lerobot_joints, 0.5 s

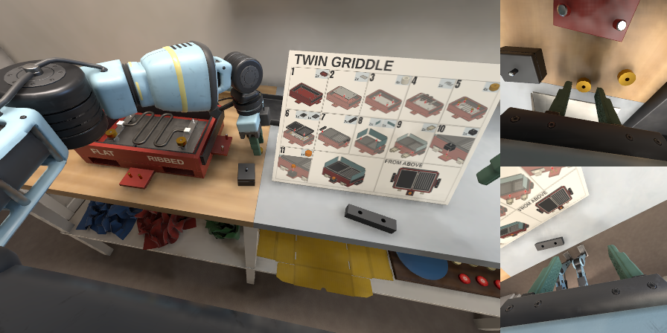R joints 141 68 -91 115 106 -104 -117, 426 -345 195, 1 0 -100, -25 -97 0, 80. L joints 120 17 -98 69 102 -74 -41, 610 62 30, 0 -21 -98, 100 0 0, 40. Torso joints 385. Base. Head 10 50. Camera 198 14 432, 63 11 -77, 17 -98 0
{"right_j1.pos": 140.5, "right_j2.pos": 68.2, "right_j3.pos": -90.9, "right_j4.pos": 115.2, "right_j5.pos": 105.7, "right_j6.pos": -103.7, "right_j7.pos": -116.7, "right_grip.pos": 73, "left_j1.pos": 120.0, "left_j2.pos": 17.4, "left_j3.pos": -98.3, "left_j4.pos": 68.6, "left_j5.pos": 102.0, "left_j6.pos": -74.1, "left_j7.pos": -40.7, "left_grip.pos": 36, "t1.pos": 384.5, "forward.pos": 0.0, "left.pos": 0.0, "turn_left.pos": 0.0, "pan.pos": 10.0, "tilt.pos": 50.2}

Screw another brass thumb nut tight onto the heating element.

{"right_j1.pos": 140.6, "right_j2.pos": 68.2, "right_j3.pos": -90.9, "right_j4.pos": 115.2, "right_j5.pos": 105.7, "right_j6.pos": -103.7, "right_j7.pos": -116.7, "right_grip.pos": 73, "left_j1.pos": 118.7, "left_j2.pos": 17.1, "left_j3.pos": -98.9, "left_j4.pos": 68.2, "left_j5.pos": 101.3, "left_j6.pos": -72.8, "left_j7.pos": -41.1, "left_grip.pos": 0, "t1.pos": 384.3, "forward.pos": 0.1, "left.pos": 0.1, "turn_left.pos": 0.0, "pan.pos": 10.0, "tilt.pos": 50.2}
